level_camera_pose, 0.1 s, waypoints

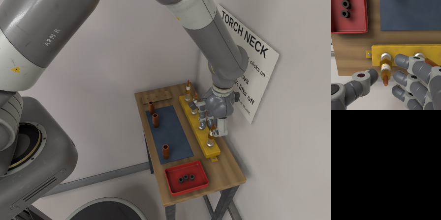R 156 607 482, 0 100 0, -21 0 98, 25, tips 0 -25 176, 30 22 178, 0 23 178, -30 23 178. Base. Camera 1611, -2 73 69, 100 3 0
R539652371500600500479500598025t500500500i500500500m500500500r500500500 B500500500

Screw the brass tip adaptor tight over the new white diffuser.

R539652371500600499435500576011t500507500i500495500m500496500r500493500
